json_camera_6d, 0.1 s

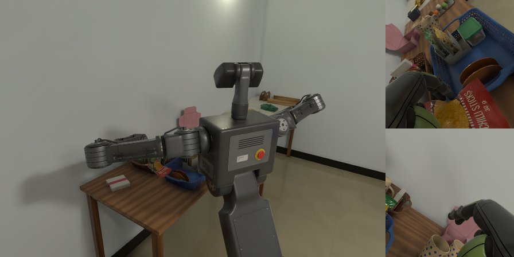R 239 35 1580, -46 63 62, -63 -73 27, 96, tips 15 -10 124, 24 103 125, 7 103 126, -10 41 66, -21 39 60. L -189 202 1331, -3 91 42, -53 35 -78, 60, tips 15 -13 124, 24 -84 125, 7 -92 125, -10 -40 63, -22 -40 57. Base. Camera 830, 2 -93 -36
{"right": {"position": [0.239, 0.035, 1.580], "rotation": [-0.624, 0.269, -0.734, -0.631, -0.727, 0.270], "gripper": 0.096, "thumb": [0.015, -0.010, 0.124], "index": [0.024, 0.103, 0.125], "middle": [0.007, 0.103, 0.126], "ring": [-0.010, 0.041, 0.066], "little": [-0.021, 0.039, 0.060]}, "left": {"position": [-0.189, 0.202, 1.331], "rotation": [0.849, 0.243, -0.469, -0.527, 0.346, -0.776], "gripper": 0.060, "thumb": [0.015, -0.013, 0.124], "index": [0.024, -0.084, 0.125], "middle": [0.007, -0.092, 0.125], "ring": [-0.010, -0.040, 0.063], "little": [-0.022, -0.040, 0.057]}, "base": [0.000, 0.000, 0.000]}

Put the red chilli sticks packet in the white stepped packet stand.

{"right": {"position": [0.239, 0.035, 1.580], "rotation": [-0.624, 0.268, -0.734, -0.631, -0.727, 0.270], "gripper": 0.096, "thumb": [0.015, -0.010, 0.124], "index": [0.024, 0.103, 0.125], "middle": [0.007, 0.103, 0.125], "ring": [-0.010, 0.041, 0.065], "little": [-0.021, 0.039, 0.059]}, "left": {"position": [-0.148, 0.178, 1.358], "rotation": [0.838, 0.372, -0.400, -0.528, 0.362, -0.769], "gripper": 0.057, "thumb": [0.015, -0.015, 0.124], "index": [0.024, -0.083, 0.125], "middle": [0.007, -0.091, 0.125], "ring": [-0.010, -0.040, 0.063], "little": [-0.021, -0.040, 0.057]}, "base": [0.000, 0.000, 0.000]}
